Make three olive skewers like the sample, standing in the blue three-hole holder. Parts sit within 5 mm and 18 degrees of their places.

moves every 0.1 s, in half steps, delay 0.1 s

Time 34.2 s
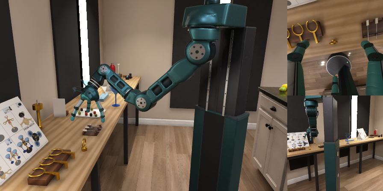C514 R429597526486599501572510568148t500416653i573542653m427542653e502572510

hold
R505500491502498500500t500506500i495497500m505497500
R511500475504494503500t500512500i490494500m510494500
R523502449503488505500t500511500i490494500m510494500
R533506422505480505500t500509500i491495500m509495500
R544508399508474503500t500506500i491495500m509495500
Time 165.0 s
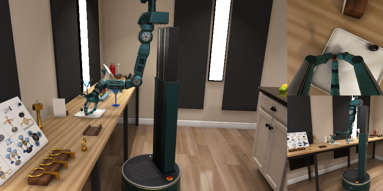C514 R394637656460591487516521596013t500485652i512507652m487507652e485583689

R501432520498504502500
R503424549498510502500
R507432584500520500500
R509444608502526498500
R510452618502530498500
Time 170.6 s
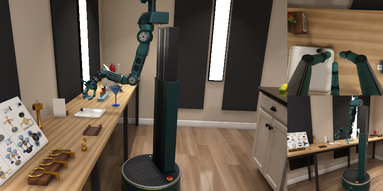C514 R383622695458591502549520585028t500478652i519511653m481511652e480581696

R482524441500486502500
R489514466500492502500
hold
R498500498
R500500500498500500500
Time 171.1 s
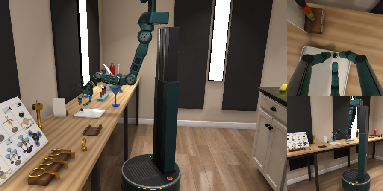C514 R378628681458591498539520590028t500478652i519511653m481511652e475580693

R500500500
hold
hold
R502512500
R504524501
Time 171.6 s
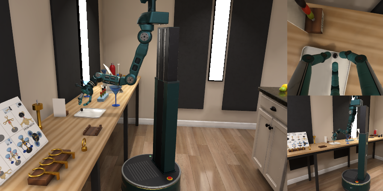C514 R378628681458591497539521590028t500478652i519511653m481511652e475580693

R504536501500498500500
R502540502t500502500i498499500m502499500
R500534500t500503499i496497498m504498498
R500524500t500502500i498499500m502499500
R500514500t500504500i496497500m504498500
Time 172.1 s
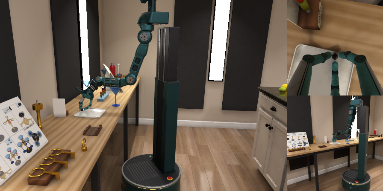C514 R379637681458591497538521590022t500480652i516509652m483510651e475580693

R502508500
R500504500t500504500i496498500m503498500
Rt500504500i495497500m504498500
Rt500499500i499500500m504498500
Rm504498500
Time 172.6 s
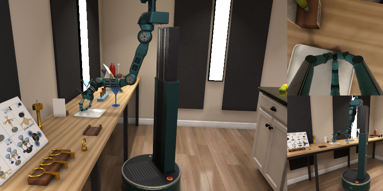C514 R379638681458591497538521590015t500484653i513508653m487508652e475580693

Rt500503499i496498498m502499499
R500502500t500506498i493496497m503498498
R500498500i494496497m501499498
R500486500t500504499
R500470502m502499499
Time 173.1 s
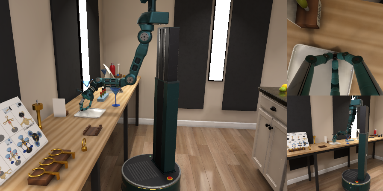C514 R379638681458591497538521590013t500484652i513507653m488507652e475580693

R503444510498502502500i495497498
R507426525497504504500
R515424555498510502500
R523434582500518500500
R530442601500522498500t500505497i495496497m503498498
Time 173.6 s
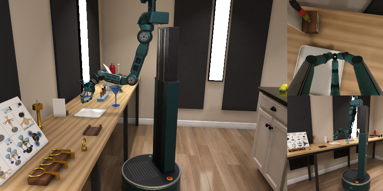C514 R381622689457590498542523588013t500484653i513507653m488507652e478581695

R532446607501524496500i494495497m503498498
R533452610501526496500i494495497
R533454612502526498500t500505498i494495497
R533460612502526498500i495495497
R531462613500526500500i495495497m502498499
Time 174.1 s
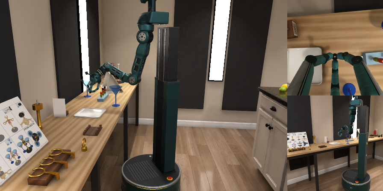C514 R390609718458591508561522576012t500484652i512507653m489507651e482582700

R532468616500528500500i495495497m502498499
R532472616502528500500t500504498i496495497m501498499
R532478616502526500500t500505498i495495497m502498499
R531486609502524500500i495495497m502498499
R526502590502520500500i495495497m502498499
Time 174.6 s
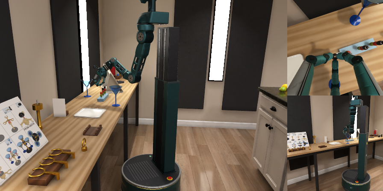C514 R399601748461590517577522560012t500485652i512507653m488507652e481580708

R519518565500516498500i495495497m502498499
R511528536i495495497m502498499
R504530515i495495497m502498499
R502522502502502500500i495495497m502498499
Ri495495497m502498499
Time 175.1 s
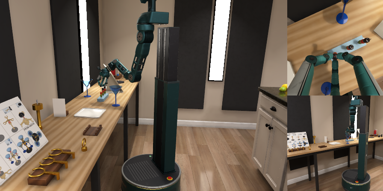C514 R403607761463591520583522552012t500485652i512507653m488507652e481579713

Ri495495497m502498499
Ri495495497m502498499
R500502500i495495497m502498499
R500510500i495494497m502498499
R500520500i495494497m502498499
R500530500i495494497m502498499
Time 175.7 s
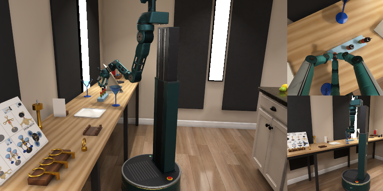C514 R403609761463591521583521552012t500485652i512507653m488507652e482580711

R502538500t500504498i496496497m501498499
R502540500t500501500i499499500m500499500
R500538500t500499500i501500500m499500500
R500522500t500499500i501501500m499501500
R500508498t500498500i502501500m498501500
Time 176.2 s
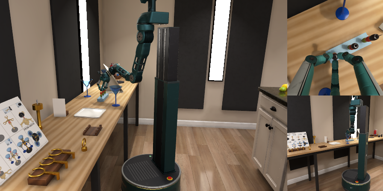C514 R403617761463591521583521552014t500484653i513508653m488507652e484580710

Rt500498500m497502500
Rt500496500i505503500m496503500
hold
R500490500m497502501
R500476500
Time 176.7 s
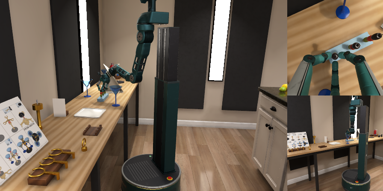C514 R403618761463591521583521552023t500480653i517510653m484509652e484580710

R502452502
R506428501i499500499
R528426504t500494500i504502499m495503500
R560444506500498498500t500489500i509505500m490506500
R586466508498500498500t500489500i510506500m490506500
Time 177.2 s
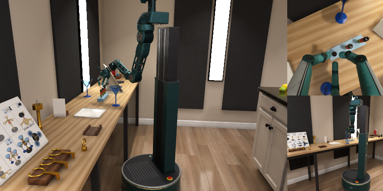C514 R406605761463590521583521552027t500478653i519511652m482511653e483580712

R596482509498502498500
R584490508
R560494504500498500500
R534498503
hold
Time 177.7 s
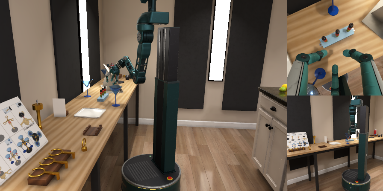C514 R427599763464591521583521552049t500467653i529517652m472516653e491582709

hold
hold
hold
hold
hold
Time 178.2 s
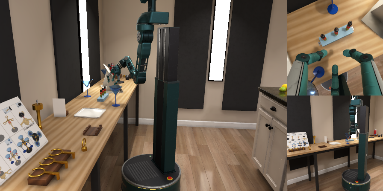C514 R428599763464591521583521552050t500467653i529517652m472516653e492582709

hold
hold
hold
hold
hold
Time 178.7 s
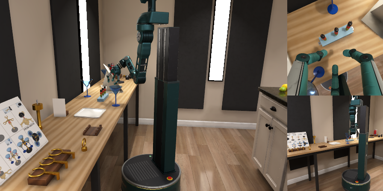C514 R428599763464591521583521552050t500467653i529517652m472516653e492582709

done
